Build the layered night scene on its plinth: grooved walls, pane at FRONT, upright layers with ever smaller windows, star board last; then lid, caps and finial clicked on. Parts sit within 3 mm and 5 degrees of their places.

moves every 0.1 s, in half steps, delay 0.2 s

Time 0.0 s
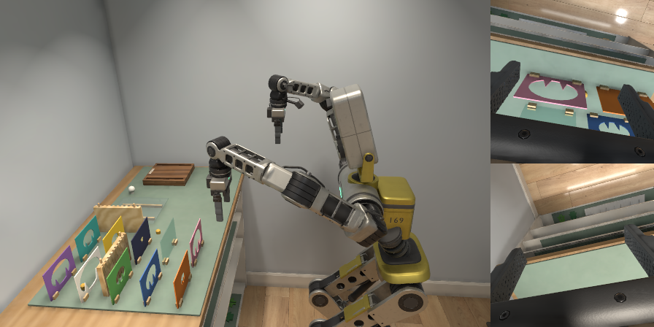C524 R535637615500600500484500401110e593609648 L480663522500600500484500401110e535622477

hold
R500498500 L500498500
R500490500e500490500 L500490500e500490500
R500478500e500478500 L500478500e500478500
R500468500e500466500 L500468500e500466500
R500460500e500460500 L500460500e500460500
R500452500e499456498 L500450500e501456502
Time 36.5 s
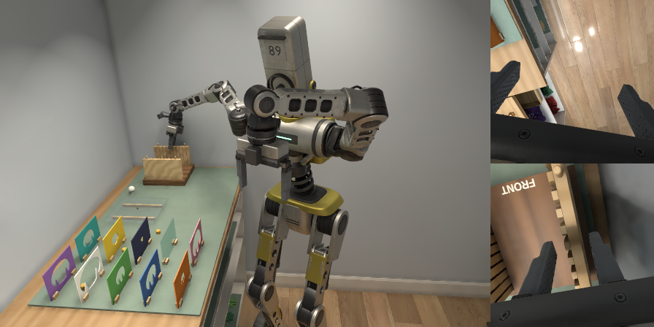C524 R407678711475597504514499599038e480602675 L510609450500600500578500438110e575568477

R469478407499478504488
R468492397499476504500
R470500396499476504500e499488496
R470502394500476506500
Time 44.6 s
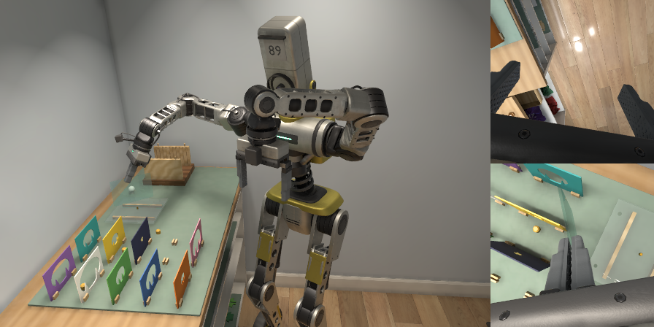C524 R388657574453586477456500590002e442609652 L510609450500600500578500438110e575568477

R465494571501536502500
R467494571501538502500
R469494570500538500500
R469494570500538500500
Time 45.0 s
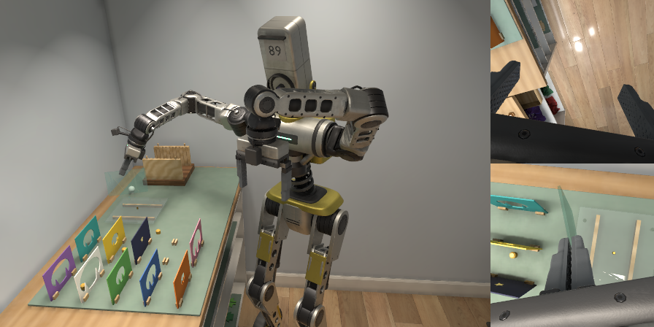C524 R380656589448585491482500598002e445607656 L510609450500600500578500438110e575568477

R473494571501536502500
R476494573501536502500
R480494572501536502500
R481494569501538502500
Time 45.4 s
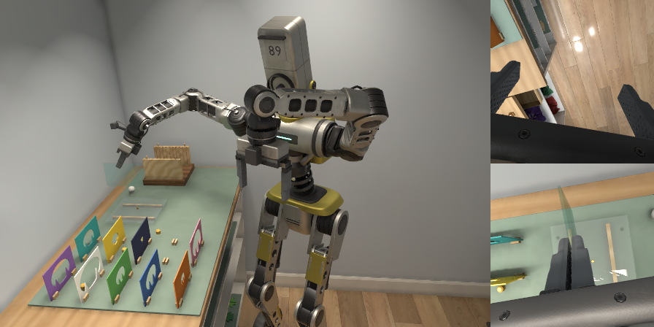C524 R373655604447585505510500600002e448605657 L510609450500600500578500438110e575568477

R484494571502538499500
R486492570502536499500
R488494570501536502500
R491494569501538502500
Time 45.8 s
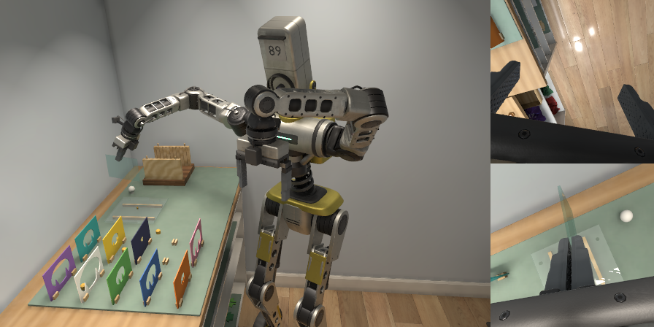C524 R369654619450585520537500593002e449604658 L510609450500600500578500438110e575568477

R493494568500538500500
R495494566500536500500
R496494563502536501500
R498494561502536501500
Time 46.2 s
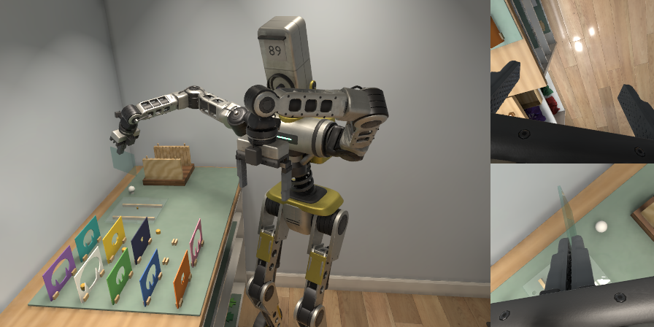C524 R367652634457584533561500579002e449603658 L510609450500600500578500438110e575568477

R501494560502538499500
R503494559500538500500e493512496
R505494557501536502500
R504494555502536501500
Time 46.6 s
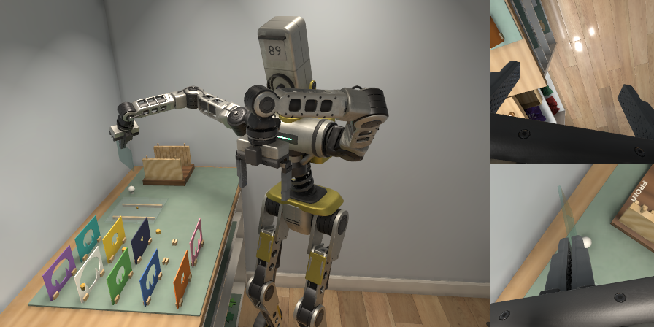C524 R367651648468584544580499560002e448603657 L510609450500600500578500438110e575568477

R506494552502536499500
R507494550502536499500
R508494552502536501500
R509494549501536502500
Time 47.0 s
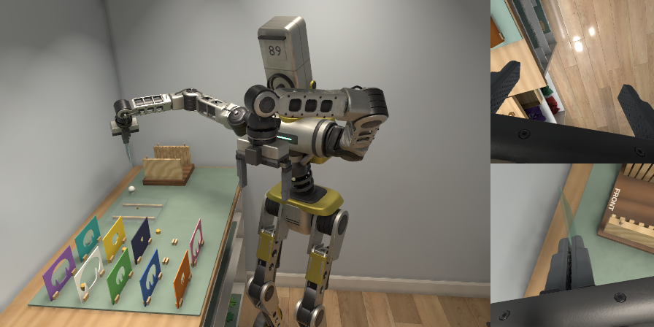C524 R368650660481583552593499536002e446605656 L510609450500600500578500438110e575568477

R508494545500534500500
R508496537502530499500
R505496528502520499500
R503496518500512500500
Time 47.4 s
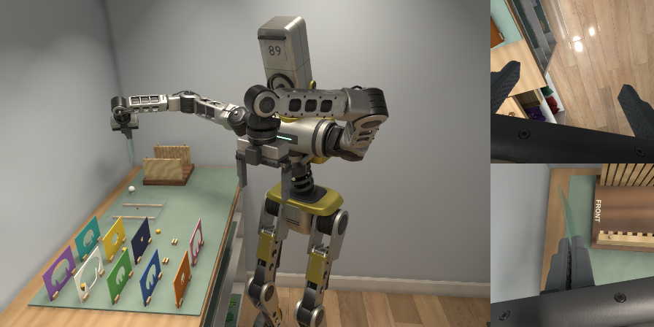C524 R370649670495583555600500510002e443608653 L510609450500600500578500438110e575568477

R502498508500506500500
hold
hold
B499500495
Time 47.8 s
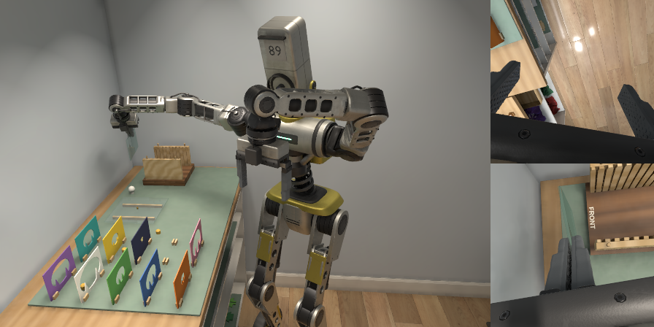C524 R370648674501583556600499498002e441610651 L510609450500600500578500438110e575568477

B497500481
R501500504 B495500466
L499498502 B495500458
L499500502 B495500464
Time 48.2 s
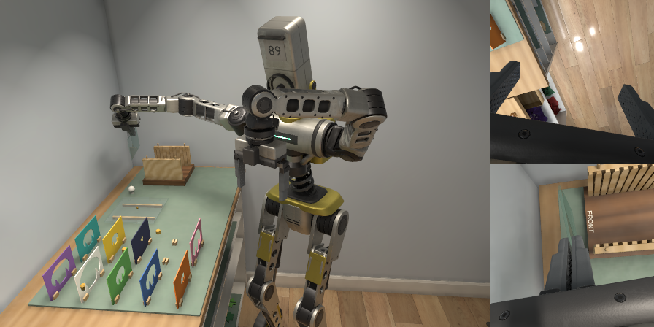C524 R373648678503582557600499496002e443610654 L507609451500600500577500436110e573568476

B497500480
R499498496 L501502498
hold
L501500498
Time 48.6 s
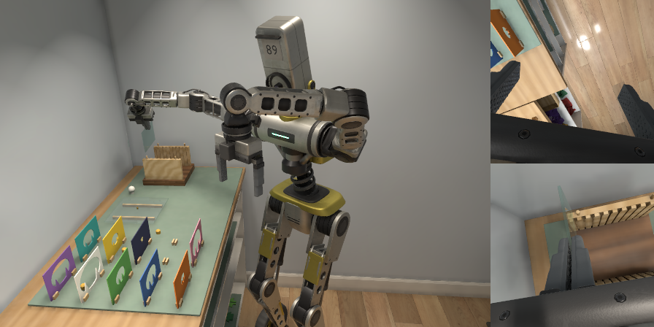C524 R385648698508583556599499486002e453609666 L496609459500600500570500429110e564568476

hold
hold
hold
R500510500
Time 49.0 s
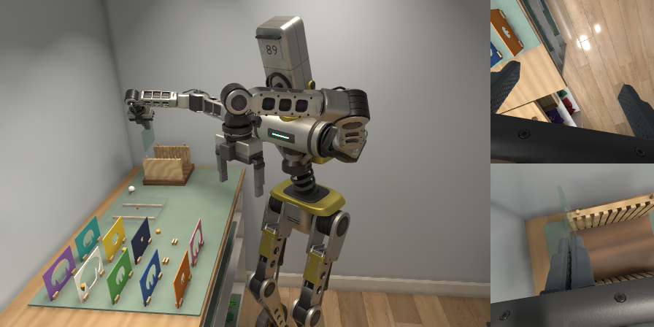C524 R385648697508583556599499487002e452610665 L496609458500600500570500429110e565568476

R502518499
R502520499
R501518498
R499520498
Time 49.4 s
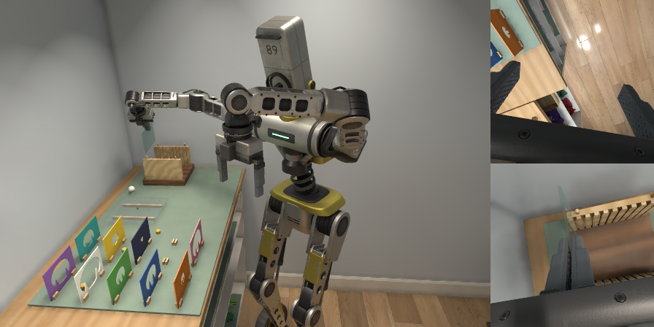C524 R385650697508583556599499487002e452609666 L496609458500600500570500429110e565568476

R500522500
R499520498
R499514498
R499510496
